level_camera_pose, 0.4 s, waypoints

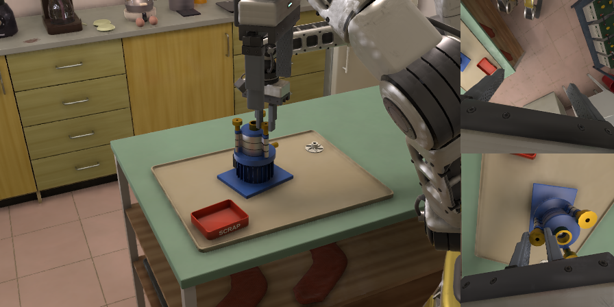R 73 613 1250, 0 100 0, -83 0 55, 24. L 47 274 686, 0 100 0, -37 0 -93, 110. Base. Camera 804, -1 49 87, 100 3 0
R518653562500600500417500555024 L512569421500600500463500407110 B500500500

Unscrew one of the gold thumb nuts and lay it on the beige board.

R519653563500600500404500473018 L512569422
